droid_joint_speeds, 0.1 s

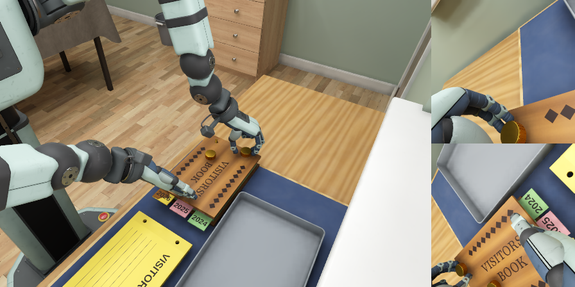R joints 92 8 58 106 7 28 79, 435 178 145, 19 98 -3, 33 -9 -94, 25, tips 47 87 62, 22 121 81, 4 129 86, -15 121 82. L joints 122 12 -3 113 18 26 25, 484 339 69, -1 -1 -100, -82 -57 1, 31, tips 12 -18 104, 20 -62 106, 5 -61 105, -8 -34 54. Torso joints 732. Base. Camera 717 -154 595, -40 61 -68, 84 55 1

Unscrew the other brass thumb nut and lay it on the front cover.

[0.00, 0.00, 0.00, 0.00, 0.00, -0.01, 0.00, 0.65, 0.000, 0.000, 0.000, 0.000, 0.000, 0.000, 0.000, 0.000, 0.000, 0.000, 0.000, 0.000, 0.05, 0.42, -0.56, -0.12, -1.61, -0.10, -2.21, 0.61, 0.000, 0.000, 0.000, 0.000, 0.000, 0.000, 0.000, 0.000, 0.000, 0.000, 0.000, 0.000, 0.000, 0.000, 0.000, 0.00]
